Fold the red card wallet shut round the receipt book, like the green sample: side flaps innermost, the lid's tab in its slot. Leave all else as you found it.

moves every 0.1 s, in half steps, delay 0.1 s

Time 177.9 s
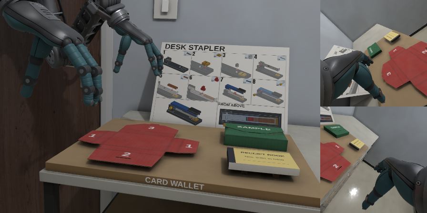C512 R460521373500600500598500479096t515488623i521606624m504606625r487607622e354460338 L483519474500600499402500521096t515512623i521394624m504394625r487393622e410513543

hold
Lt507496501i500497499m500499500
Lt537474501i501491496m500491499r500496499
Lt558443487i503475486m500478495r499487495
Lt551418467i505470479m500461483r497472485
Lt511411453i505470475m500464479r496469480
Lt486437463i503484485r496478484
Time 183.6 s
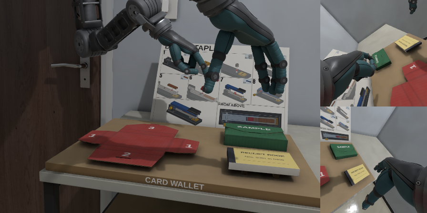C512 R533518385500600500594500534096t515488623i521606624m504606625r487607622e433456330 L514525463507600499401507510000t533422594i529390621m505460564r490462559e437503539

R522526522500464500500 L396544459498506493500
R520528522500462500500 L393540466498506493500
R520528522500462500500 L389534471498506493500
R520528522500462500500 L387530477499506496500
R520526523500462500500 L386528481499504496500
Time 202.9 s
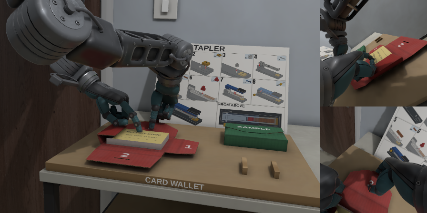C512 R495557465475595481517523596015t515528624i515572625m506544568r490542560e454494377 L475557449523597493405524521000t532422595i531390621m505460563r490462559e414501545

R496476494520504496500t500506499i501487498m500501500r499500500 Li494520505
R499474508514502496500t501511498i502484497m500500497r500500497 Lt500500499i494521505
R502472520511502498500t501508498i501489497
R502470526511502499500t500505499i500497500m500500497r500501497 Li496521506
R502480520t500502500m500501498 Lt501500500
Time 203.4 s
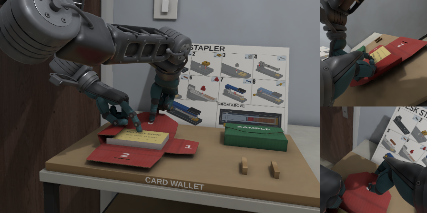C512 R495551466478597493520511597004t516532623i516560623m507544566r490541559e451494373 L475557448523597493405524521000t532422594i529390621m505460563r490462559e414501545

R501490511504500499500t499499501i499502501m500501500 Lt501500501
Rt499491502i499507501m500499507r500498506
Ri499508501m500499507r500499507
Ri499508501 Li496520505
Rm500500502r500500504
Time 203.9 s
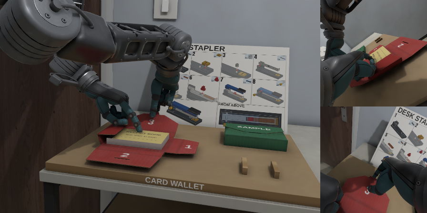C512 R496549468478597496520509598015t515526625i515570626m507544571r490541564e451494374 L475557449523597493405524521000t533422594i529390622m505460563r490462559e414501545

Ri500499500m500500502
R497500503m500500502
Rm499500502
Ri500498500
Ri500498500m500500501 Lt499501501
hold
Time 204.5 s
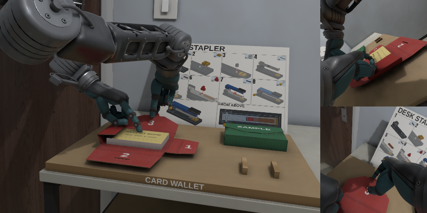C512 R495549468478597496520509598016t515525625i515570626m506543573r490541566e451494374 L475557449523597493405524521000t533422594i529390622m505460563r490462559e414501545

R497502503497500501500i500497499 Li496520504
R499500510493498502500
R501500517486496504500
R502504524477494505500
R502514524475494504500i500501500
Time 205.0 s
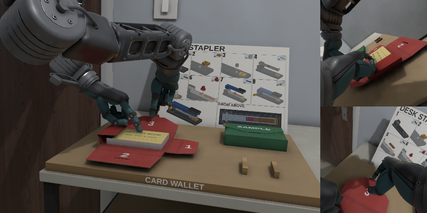C512 R495548470477597491519514597015t515525625i515568625m507543574r490541566e454494377 L475557448523597493405524521000t532422595i528391621m505460563r490462559e414501545

R502528518480496504500
R500538506484496505500
R498536499482496504500 Lt501501500
R497524497482496502500 Li497519505
R497512495487498502500
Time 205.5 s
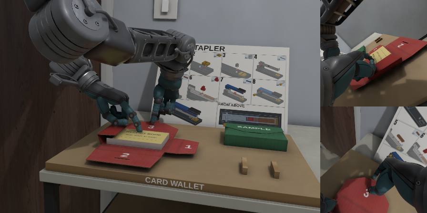C512 R496556472473592470513534593016t515525625i515569625m507543574r490541566e461494388 L475557448523597493405524521000t532422594i529391621m505460563r490462559e414501545

R496502492 Lt500500501
R496492494502500501500 Lt500500501
R498488499504500499500
R499494510504500499500
R501500517
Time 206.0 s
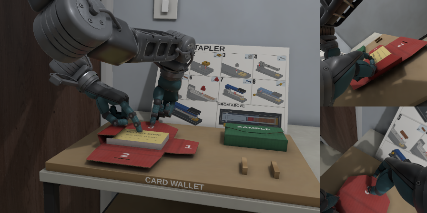C512 R496555470473591468513537592016t515525625i515569625m507543574r490541566e461494387 L475557449523597493405524521000t533422595i529390621m505460563r490462559e414501545

R500508513500500500500
R499512502496500501500
R497508491
R494502485
R494502481
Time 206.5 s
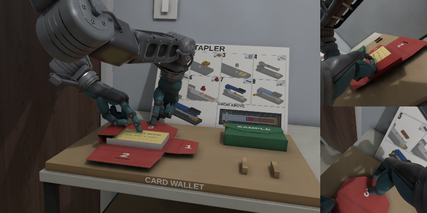C512 R496556471473590467513537592016t515525625i515569625m507543574r490541566e462494389 L475557449523597493405524521000t533422595i529390621m505460563r490462559e414501545

R494502485506502500500
R495504490520504496500
R496504492528506492500 Lt499500500
R496506492528506492500 Li496519505
R496506494525506496500i500499500
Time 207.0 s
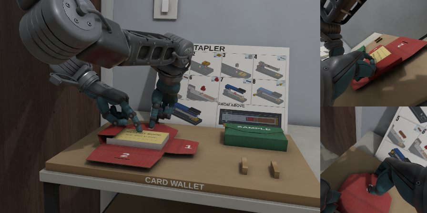C512 R495557468475594478516527595016t514525625i515569625m507543574r490541566e457495381 L475557449523597493405524521000t533422595i529390621m505460563r490462559e414501545

R496506494518504496500
R496506494513502498500
R496504494509502499500t501500500i500495500
R494504492
R493504489i501493499 Lt501500500
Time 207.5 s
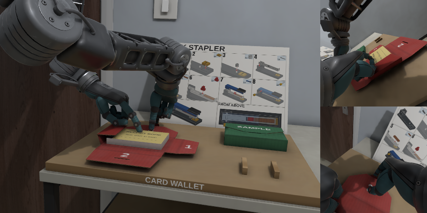C512 R495557467478597493520511597018t514525624i514573626m507543574r490541566e451495375 L475557449523597493405524521000t532422594i529390621m505460563r490462559e414501545

R494504487497500501500i501492499
R494504487491498503500t502499500i502490498 Li496520506
R496506488484496505500t501499500i502488498
R496506486482496504500i502486498
R495506484484496505500t500498500i501486497 Li495518505
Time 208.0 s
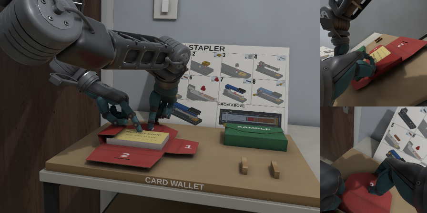C512 R494557466477597489518516597018t516526624i515574626m507543574r490541566e452495375 L475557449523597493405524521000t533422594i529390622m505460563r490462559e414501545

R495506484486498504500i501488497 Lt500501500
R494502485493498502500t499499500
R493490483507502498500t499500500i501490498
R492480485518504496500
R494478498518504498500i501491499m499500501 Lt500501501
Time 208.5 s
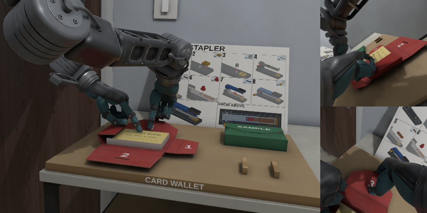C512 R494555464476596485518519597016t515524624i515568624m507543574r490541566e452494373 L475557449523597493405524522000t533422594i529390622m505460563r490462559e414501545

R498476512511502498500t500501500 Li496518504
R501474522509502499500
R500476519509502499500i500497500m500501501 Lt499500501
R500484513i499505501 Li496519504
Ri499508501 Lt499500502
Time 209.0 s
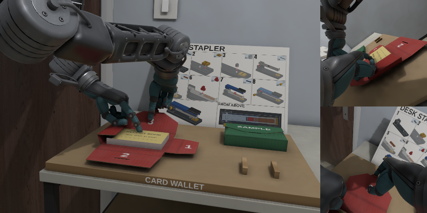C512 R494549467478597495520510597012t515525624i516560624m506543574r490541566e451494372 L475557448523597493405524521000t533422594i528390621m505460563r490462559e414501545

R499500502i499507501 Lt500500501i497519504
hold
R499500504497500501500
R501500511493498502500 Li497520505
R502500518489496502500
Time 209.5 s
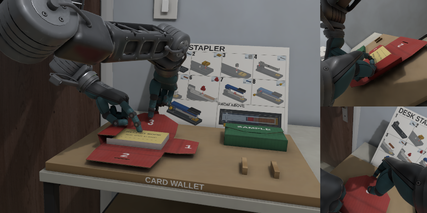C512 R495549467478597495520509597016t515525624i515568625m506544575r490541566e451494373 L475557448523597493405524521000t532422595i528390621m505460563r490462559e414501545

R505504529482494504500
R506510534475494506500 L492522510
R506524527477494505500
R502536513482496502500 Li496521505
R498538499482496504500
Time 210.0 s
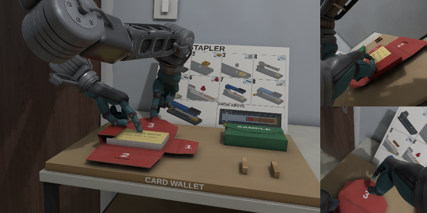C512 R496551473475594479515526595016t515525624i515568625m506544575r490541566e459494384 L475557449523597493405524521000t532422595i529390621m505460563r490462559e414501545

R499528497482496504500
R499514496487498502500 Lt501501500
R496506492493498502500
R496494494500500500500 Li496521506
R498488499504500499500 Lt500501500
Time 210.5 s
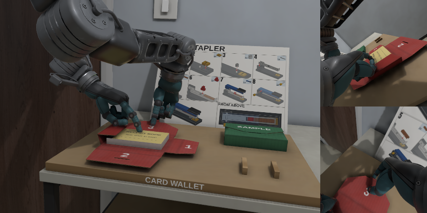C512 R496556471473590466512538592016t515525624i515568625m506544575r490541566e462494389 L475557449523597493405524521000t533422594i529390621m505460563r490462559e414501545

R499490508504502499500
R501498515
R499508515500500500500
R499512504497498501500 Li497520505
R496510492 Lt500500501
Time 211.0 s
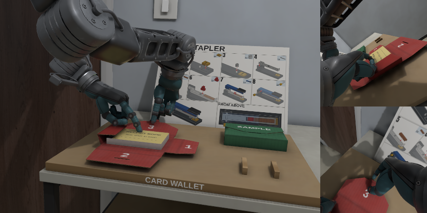C512 R496555473473591468513536592016t515525624i515568625m506544575r490541566e462494389 L475557449523597493405524521000t533423594i529391622m505460563r490462559e414501545

R496504486497500501500
R493502483500500500500
R494500485504502499500 Li496519504
R496502488516504495500
R495506490527506494500 Lt499500500
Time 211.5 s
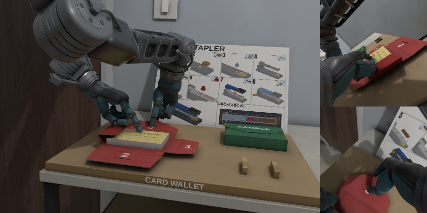C512 R495556469473591468512536592016t515525624i515568625m506544575r490541566e461494386 L475557449523597493405524521000t533422595i529391622m505460563r490462559e414501545

R494506492530506493500
R496506494525506494500
R497506497518504496500
R497504497513502498500
R495504496509502499500
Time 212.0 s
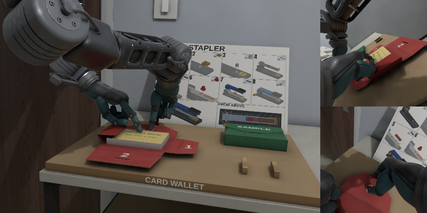C512 R495558468477597490518515597017t515525624i515570626m506544575r490541566e452495377 L475557449523597493405524521000t532422594i529390621m505460563r490462559e414501545

R496502494506502500500
R494502492t499500500i500497499
R495502490500500500500i500496499 Lt501500500
R495504490491498501500i500495499
R495504490484496503500t500499501i501493499
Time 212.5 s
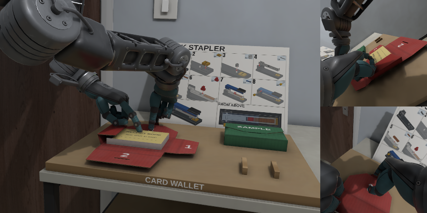C512 R495557467478597494519511598017t515526624i515572626m506544575r490541566e451495375 L475557449523597493405524521000t532422594i529390621m505460563r490462559e414501545

R497504491482496504500 Lt500500501
R496504488484496505500i501493499 Li496519505
R496504488486498504500i500494499
R495500490493498502500
R494490487506500500500
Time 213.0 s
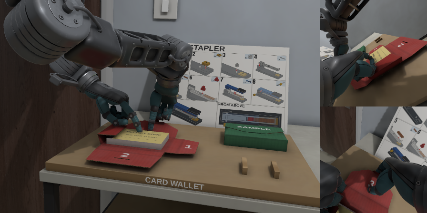C512 R495557465476595481516523596017t515525625i515570625m506544575r490541566e454494377 L475557449523597493405524521000t533422595i529390621m505460563r490462559e414501545

R493480489518504498500i500493500
R496476499518504496500
R498474512513502498500 Lt500501500
R501472522509502499500i501493499
R501474522509502499500i500498499
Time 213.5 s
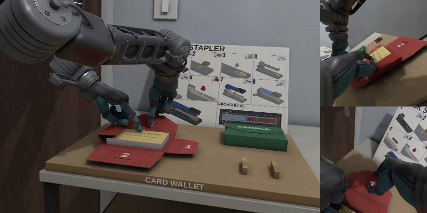C512 R494552465477597491518513597015t515525625i515566626m506544574r490541566e451493373 L475557449523597493405524521000t533421594i529390621m505460563r490462559e414501545

R501484515i500503500 Lt500501501
Ri500505500
R499498502t500500499
Lt500501501
hold
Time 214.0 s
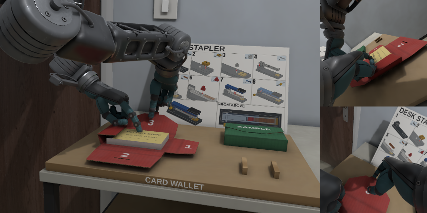C512 R495549468478597495519509598016t515525625i515568625m506544575r490541566e452494373 L475557449523597493405524521000t533422594i529390621m505460563r490462559e414501545

R499502502
R501508511493500502500
R502514520486498504500 Lt500501501
R505520529477496505500
R506528527470494507500 Li496520506
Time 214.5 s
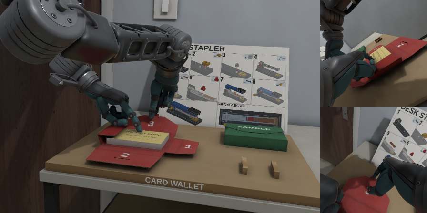C512 R495550469477597491519514597016t515525624i515568625m506544575r490541566e454494376 L475557449523597493405524521000t533422594i529390621m505460563r490462559e414501545

R505526523473494506500
R502520513480494504500
R500510506489498502500 Li497520505
R499504504 Li497521505
hold
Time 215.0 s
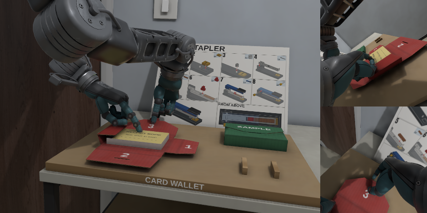C512 R496555473474592471514533593016t515525624i515568625m506544575r490541566e462494388 L475557449523597493405524521000t533422595i528390622m505460563r490462559e414501545

Li497520504
hold
R498504499497500501500 Lt500499500i497518504
R497510497496498501500
R494514492504500499500
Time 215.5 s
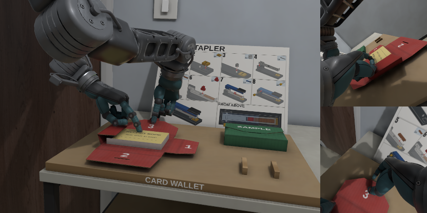C512 R496555473473592470514534593016t515525624i515568625m506544575r490541566e462494388 L475557449523597493405524521000t533422595i529391621m505460563r490462559e414501545

R494512485520504496500
R494508481530508493500
R494506485532508492500 Lt500501500
R494506492530506493500 Li496518505
R496506494525506496500
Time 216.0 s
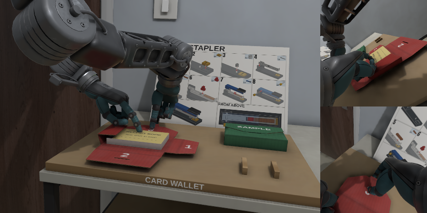C512 R495558470476596486518518597016t515525624i515569625m506544575r490541566e455495380 L475557449523597493405524521000t533421594i529390621m505460563r490462559e414501545

R495504496518504496500
R497502497511502498500t501500501 Lt500501501
R497502497i499499500
hold
hold
